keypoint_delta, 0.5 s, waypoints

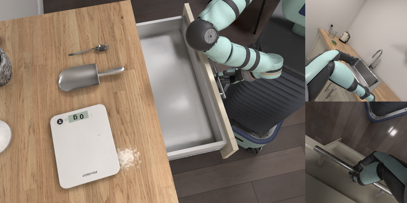R 231 898 480, -98 17 10, 17 99 -2, 0, tips 13 40 102, 18 44 106, 4 35 101. L 378 493 15, -98 15 12, 12 -2 99, 81, tips 13 10 103, 18 -89 104, 3 -89 105. Camera 1694, 0 92 39, 100 0 0

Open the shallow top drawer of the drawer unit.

R504498500500501501500501501t500499500i500501500m500501500 L500500500501500500501500500
